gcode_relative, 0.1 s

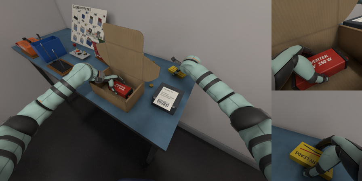R 773 -235 18, 37 29 -88, 68 -73 5, 70, tips 13 -2 104, 18 80 105, 3 81 105. L 597 118 24, -28 -47 -84, -86 52 0, 52, tips 13 -7 105, 18 -72 106, 4 -72 105. Base. Camera 211 5 462, 65 4 -76, 5 -100 -1

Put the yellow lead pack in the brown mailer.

T1 G91 G1 X0.0 Y0.0 Z0.0 A0.0 B0.0 C0.0 S69.5
T2 G91 G1 X0.0 Y0.0 Z0.0 A0.0 B0.0 C0.0 S37.3
